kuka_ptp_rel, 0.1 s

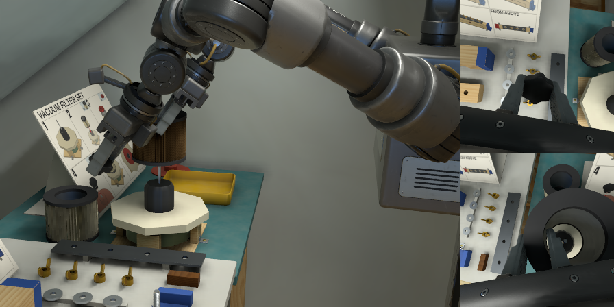R joints 118 5 -104 100 -63 -8 -18, 583 31 279, 52 25 -82, 43 -90 0, 28. L joints 125 37 -118 112 -64 -9 160, 608 267 265, 55 1 -84, -5 -100 -4, 35. Torso joints 624. Base. Camera 207 1125 575, 19 -94 -29, -98 -21 4

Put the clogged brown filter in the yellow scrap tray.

R: PTP_REL {A1 1.62, A2 0.99, A3 0.76, A4 -0.21, A5 -1.45, A6 1.84, A7 0.61}
R: GRIP(0.3)
L: PTP_REL {A1 -0.01, A2 -0.06, A3 0.00, A4 -0.06, A5 0.00, A6 0.03, A7 -0.01}
L: GRIP(25.5)
